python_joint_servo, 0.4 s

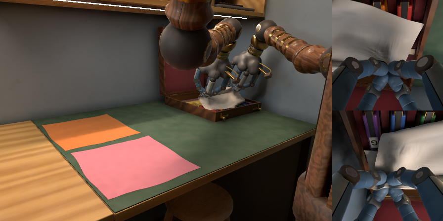R joints -6 6 25 102 9 -82 -73, 683 -368 96, 46 5 -89, 50 81 31, 9, tips 0 -16 176, 12 -1 175, -1 13 175, -11 1 174. L joints -14 22 -39 84 -6 -80 17, 651 -188 94, 48 -9 -87, -68 59 -43, 5, tips 0 15 176, 12 0 175, 0 -10 174, -13 -1 175. Torso joints 528. Base. Camera -223 471 324, 85 -46 -28, -47 -88 3
right.servo_j([-0.108, 0.102, 0.428, 1.781, 0.155, -1.427, -1.273])
right.gripper.move(0.009)
right.move_thumb(0.000, -0.016, 0.176)
right.move_index(0.012, -0.001, 0.175)
right.move_middle(-0.001, 0.013, 0.175)
right.move_ring(-0.011, 0.001, 0.174)
left.servo_j([-0.252, 0.379, -0.682, 1.471, -0.112, -1.394, 0.288])
left.gripper.move(0.005)
left.move_thumb(0.000, 0.015, 0.176)
left.move_index(0.012, 0.000, 0.175)
left.move_middle(0.000, -0.010, 0.174)
left.move_ring(-0.013, -0.001, 0.175)
torso.move(0.528)
base.move(0.000, 0.000, 0.000)

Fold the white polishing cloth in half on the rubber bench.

right.servo_j([-0.105, 0.187, 0.414, 1.656, 0.109, -1.397, -1.274])
right.gripper.move(0.000)
right.move_thumb(0.000, -0.012, 0.174)
right.move_index(0.007, 0.000, 0.172)
right.move_middle(0.000, 0.006, 0.171)
right.move_ring(-0.008, 0.000, 0.172)
left.servo_j([-0.248, 0.434, -0.658, 1.360, -0.063, -1.327, 0.261])
left.gripper.move(0.000)
left.move_thumb(0.000, 0.012, 0.174)
left.move_index(0.007, 0.000, 0.171)
left.move_middle(0.000, -0.007, 0.172)
left.move_ring(-0.007, 0.000, 0.172)
